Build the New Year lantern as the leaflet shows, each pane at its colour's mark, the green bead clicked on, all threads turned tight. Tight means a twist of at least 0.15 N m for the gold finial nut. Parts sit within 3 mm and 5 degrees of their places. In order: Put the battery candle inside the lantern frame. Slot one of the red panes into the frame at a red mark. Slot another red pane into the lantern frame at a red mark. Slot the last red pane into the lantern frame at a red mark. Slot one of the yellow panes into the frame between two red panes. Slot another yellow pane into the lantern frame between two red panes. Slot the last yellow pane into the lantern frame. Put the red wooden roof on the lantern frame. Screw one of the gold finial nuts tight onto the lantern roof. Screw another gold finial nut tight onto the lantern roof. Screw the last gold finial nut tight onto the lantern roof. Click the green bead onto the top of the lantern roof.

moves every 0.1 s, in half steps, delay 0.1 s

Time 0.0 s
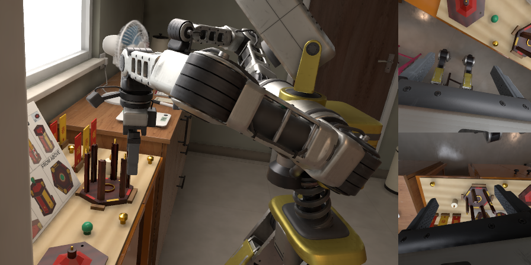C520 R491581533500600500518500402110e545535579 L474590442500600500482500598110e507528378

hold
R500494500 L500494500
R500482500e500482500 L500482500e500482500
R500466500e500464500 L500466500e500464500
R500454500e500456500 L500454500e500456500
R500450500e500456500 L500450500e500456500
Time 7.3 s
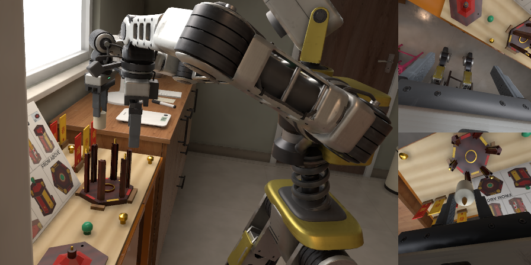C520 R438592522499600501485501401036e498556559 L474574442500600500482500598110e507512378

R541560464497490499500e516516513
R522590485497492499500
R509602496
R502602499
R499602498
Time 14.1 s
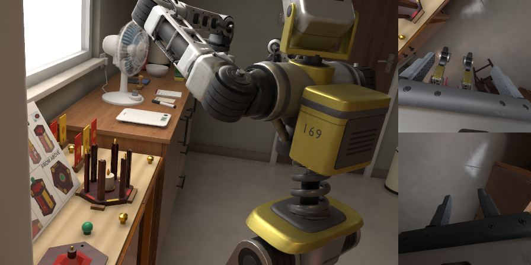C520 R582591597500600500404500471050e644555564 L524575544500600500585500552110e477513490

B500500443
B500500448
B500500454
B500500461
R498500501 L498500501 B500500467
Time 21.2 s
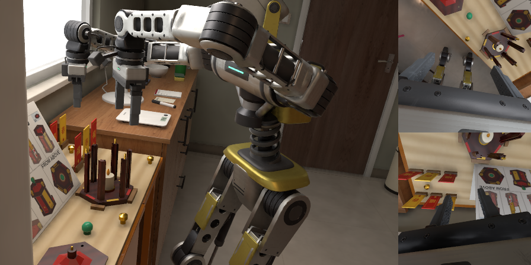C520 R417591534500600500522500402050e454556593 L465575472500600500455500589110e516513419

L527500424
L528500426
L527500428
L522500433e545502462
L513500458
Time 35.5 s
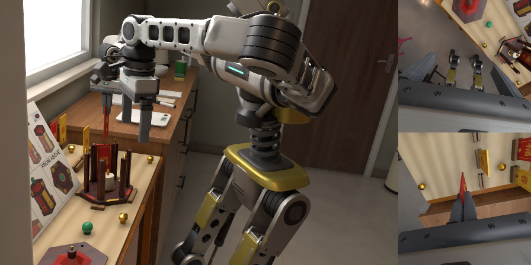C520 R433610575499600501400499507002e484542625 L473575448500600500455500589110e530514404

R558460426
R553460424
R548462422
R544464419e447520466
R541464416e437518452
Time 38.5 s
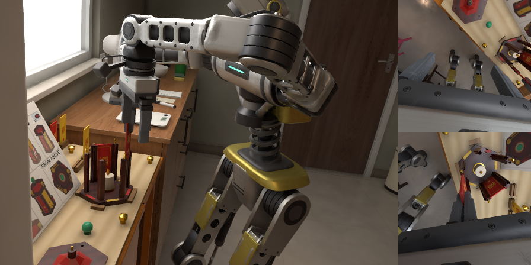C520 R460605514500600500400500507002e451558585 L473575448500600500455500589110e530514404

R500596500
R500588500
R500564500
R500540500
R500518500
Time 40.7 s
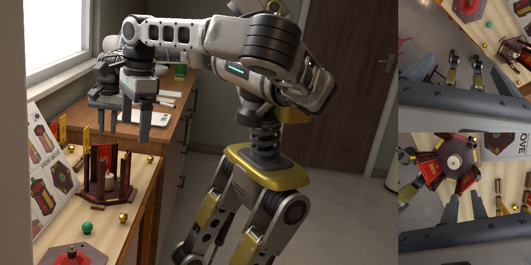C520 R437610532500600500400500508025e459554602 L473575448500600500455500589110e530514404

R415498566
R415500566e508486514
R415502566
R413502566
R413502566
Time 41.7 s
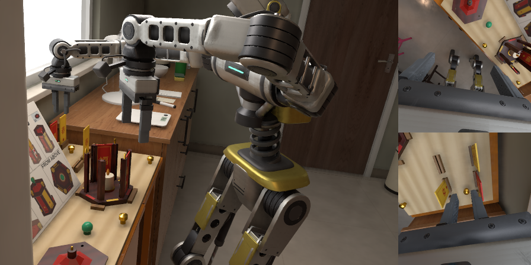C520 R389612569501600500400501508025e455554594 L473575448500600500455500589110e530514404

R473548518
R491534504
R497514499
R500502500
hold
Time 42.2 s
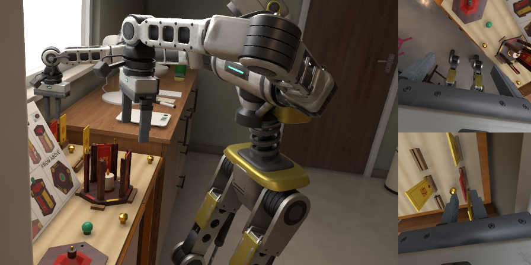C520 R383620573500600500400500508025e453556590 L473575448500600500455500589110e530514404

R500502500
R504518498
R506536498
R504546498
R502548499
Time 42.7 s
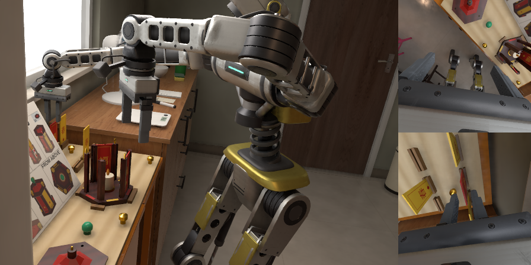C520 R384625573500600500400500508025e453559590 L473575448500600500455500589110e530514404

R500540500
R499526498
R500512500
hold
hold
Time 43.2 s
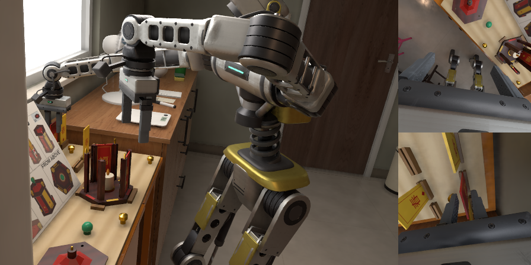C520 R384632573500600500400500508025e453561588 L473575448500600500455500589110e530514404

R500500500500500500475
hold
hold
hold
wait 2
R500468500
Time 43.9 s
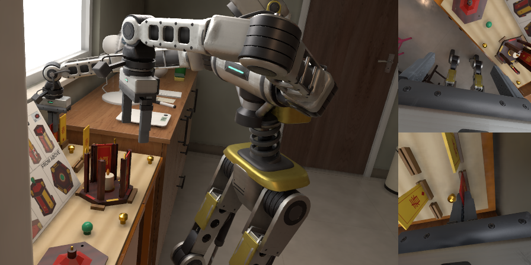C520 R384632573500600500400500508002e453561588 L473575448500600500455500589110e530514404

R503438497
R517426478
R532430457
R544438443
R551444434
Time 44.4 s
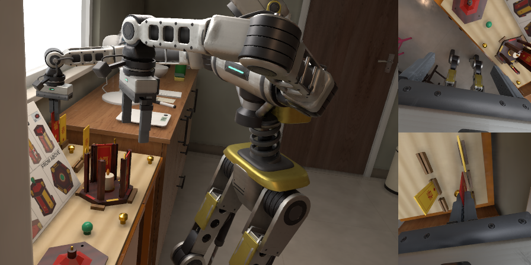C520 R389616566500600500400500508002e455555596 L473575448500600500455500589110e530514404

R553450430
R555452430
R555454430499494498500
R555454428499486498500
R555454428499470498500e490482487
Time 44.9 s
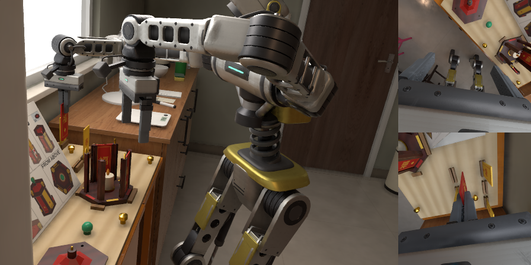C520 R404602547500600500400500505002e456552597 L473575448500600500455500589110e530514404

R555456428500456500500
R555458428500450500500
R556458425499450498500
R556460427499450498500
R556462427500448500500
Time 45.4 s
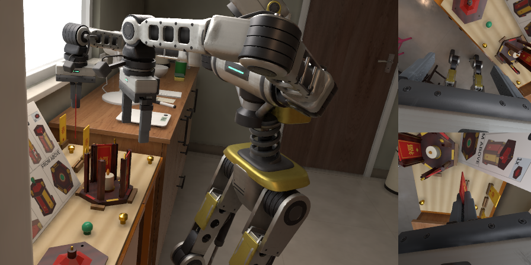C520 R419590527500600500407500463002e451548589 L473575448500600500455500589110e530514404

R556466425500448500500
R557474424499450498500
R556496427499450498500
R549516434500454500500
R529532460500470500500
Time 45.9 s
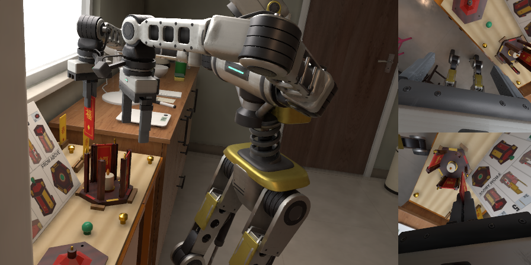C520 R435585507500600500436500423002e447547574 L473575448500600500455500589110e530514404

R510538487500486500500
R502526499
hold
hold
R500512500500502500500
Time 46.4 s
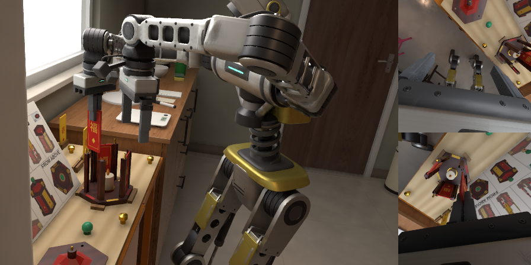C520 R437591503500600500444500417002e446550573 L473575448500600500455500589110e530514404

R502522499
R502522499
R500518500
R500518500
R500518500
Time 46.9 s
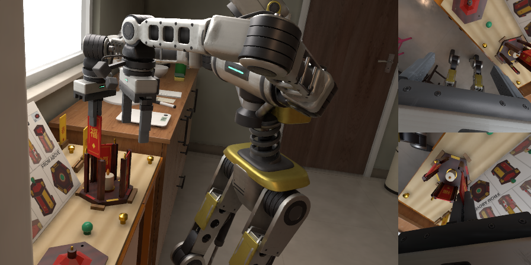C520 R438596503500600501443500418002e447552573 L473575448500600500455500589110e530514404

hold
R500502500
hold
hold
R500522500
R500548500
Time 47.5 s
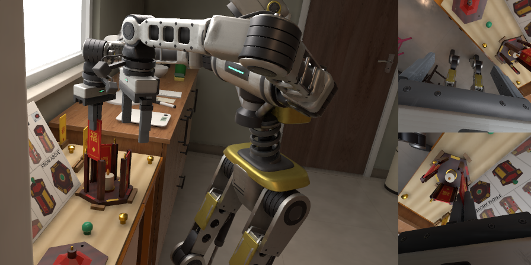C520 R438598503500600501443500418002e447553574 L473575448500600500455500589110e530514404

R500576500
R500592500
R500596500
R500588500498502501500
R500564500
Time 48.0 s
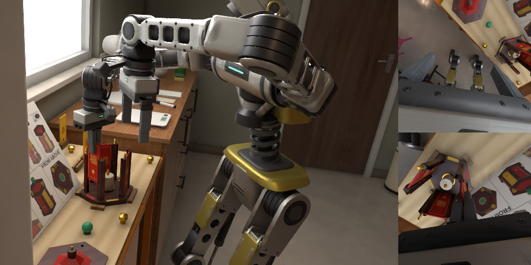C520 R438621503500600501443501418002e449563574 L473575448500600500455500589110e530514404

R500540500500500500500
R500518500
R500506500
hold
hold
R500500500500500500520
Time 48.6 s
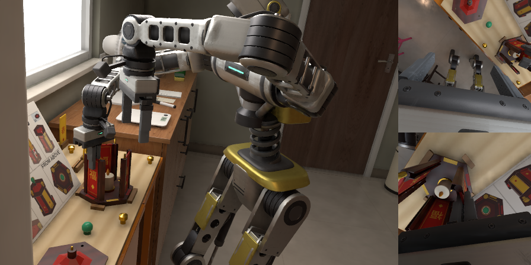C520 R438628503500600500443500418002e450566574 L473575448500600500455500589110e530514404

hold
hold
hold
hold
hold
R500454500
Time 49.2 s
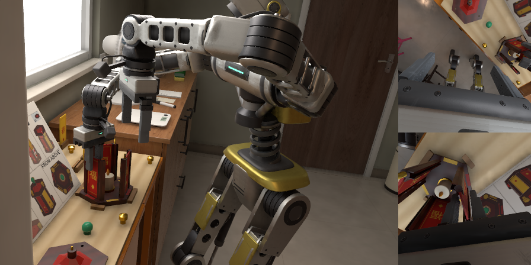C520 R438628503500600500443500418022e450566574 L473575448500600500455500589110e530514404

R497408503500504500503
R491402521500518500500
R486422545500532500500
R476448568500536500500
R471470581499536498500e520474570
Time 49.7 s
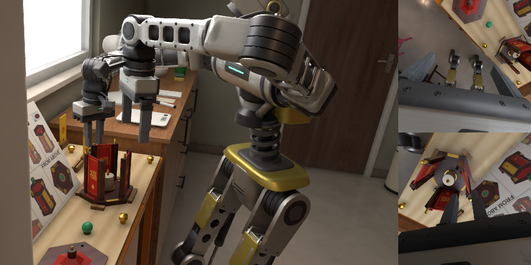C520 R435608510499600500430499428025e450556583 L473575448500600500455500589110e530514404

R468486589499538498500
R466496592502538499500
R466504592502536499500
R466508592500536500500
R466512592500536500500
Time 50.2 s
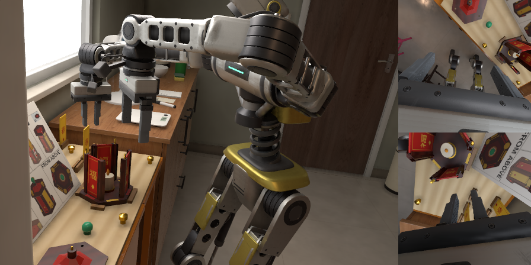C520 R426606535500600500410500457025e459552601 L473575448500600500455500589110e530514404

R468514591500536500500
R468514589501536502500
R466516592503538501500
R468520589502538499500
R472528583500534500500
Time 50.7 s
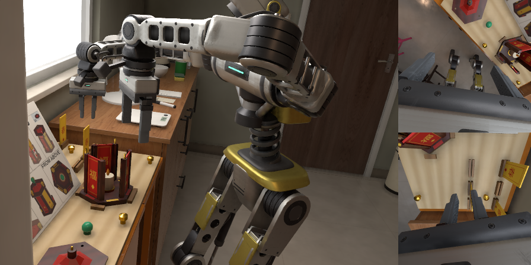C520 R417610560500600500400500492025e468550612 L473575448500600500455500589110e530514404

R480542556500524500500
R489552526500512500500
R497536508501504502500
hold
R502500499500500500500
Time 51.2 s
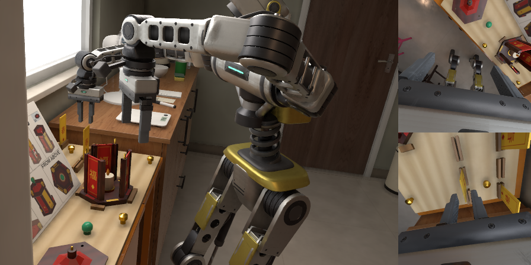C520 R413620571500600500400500508025e470551614 L473575448500600500455500589110e530514404

hold
R499502498
R502518499
R504536500
R504546500
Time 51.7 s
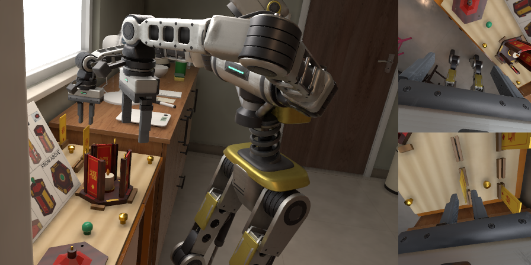C520 R414622571500600500400500508025e470552614 L473575448500600500455500589110e530514404

R502548499
R500538500
R500526500
R500512500
R500504500
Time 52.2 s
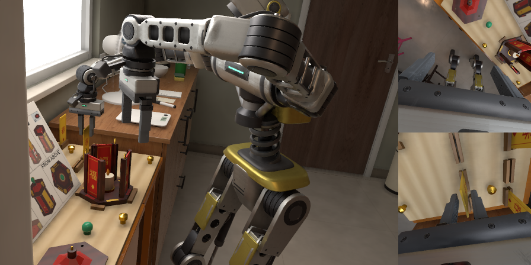C520 R414632571500600500400500507025e469555612 L473575448500600500455500589110e530514404

hold
R500500500500502500475
hold
R500500500500500500500
hold
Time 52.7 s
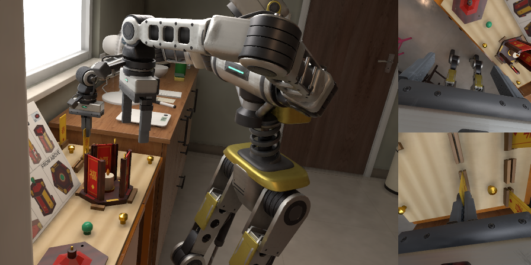C520 R414632571500600500400500508002e469555612 L473575448500600500455500589110e530514404

hold
hold
R500468500
R502434495
R509420475
R514420451
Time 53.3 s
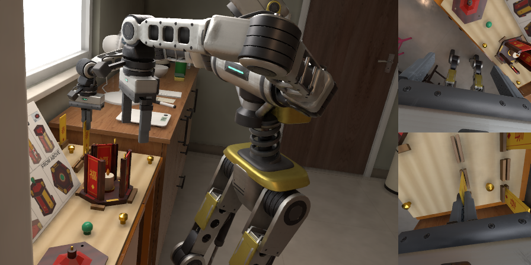C520 R415621568500600500400500508002e469552614 L473575448500600500455500589110e530514404

R520426433e484486487
R524434423
R525438418
R527440418
R527442418
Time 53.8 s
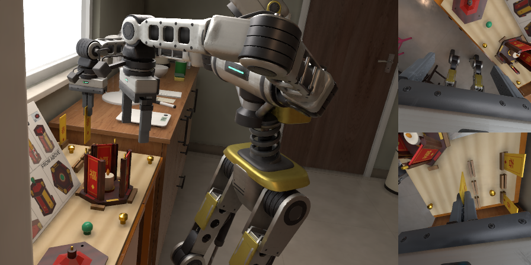C520 R421602547500600500400500508002e463550607 L473575448500600500455500589110e530514404

R526444416
R527444413
R529448412
R528458411500498500500
R526474416
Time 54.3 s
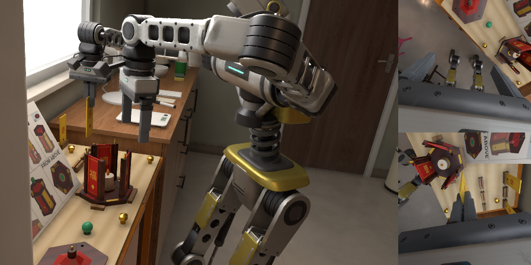C520 R429588523500600500400500508002e452549590 L473575448500600500455500589110e530514404

R516504446
R507530480e496502491
R501526497e502504504
R500508500
hold
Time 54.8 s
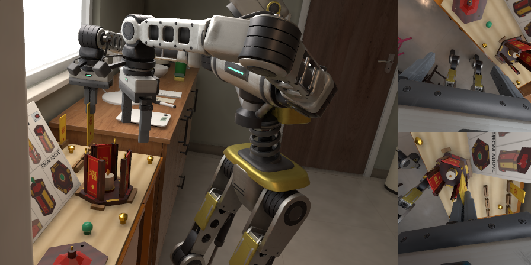C520 R431591516500600500400500507002e450550584 L473574448500600500455500589110e530514404

hold
R498510501
R500520500500502500500
R500524500
R500520500
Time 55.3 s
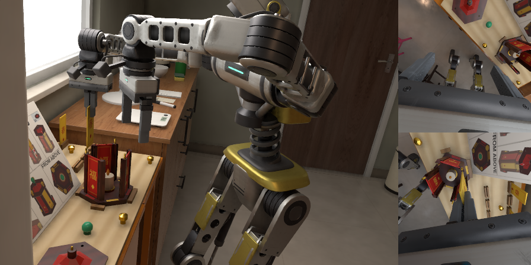C520 R431594516500600500400500508002e450551585 L473575448500600500455500589110e530514404

R500518500
R500516500
R500510500
R500504500
hold
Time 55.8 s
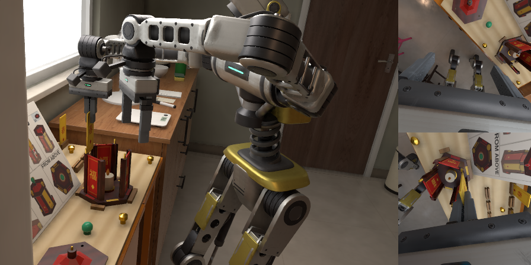C520 R431598516500600500400500508002e450552585 L473575448500600500455500589110e530514404

hold
R500522500
R500550500
R500574500
R500590500
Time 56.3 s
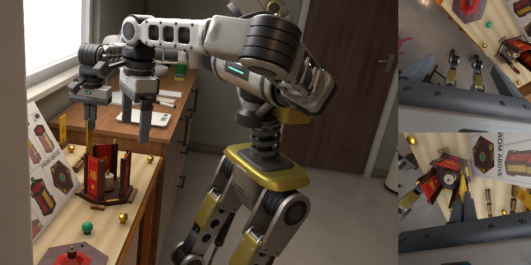C520 R431607516500600500400500508002e451556585 L473575448500600500455500589110e530514404

R500596500
R500588500
R500566500
R500540500
R500518500
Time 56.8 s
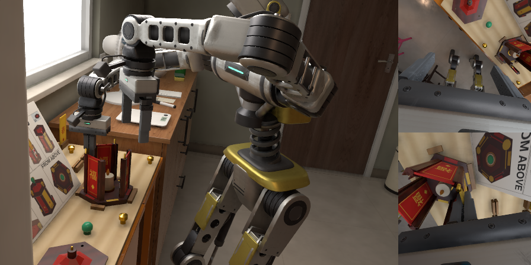C520 R431628516500600500400500508002e452564584 L473575448500600500455500589110e530514404

hold
hold
R500500500500500500520
hold
hold
hold
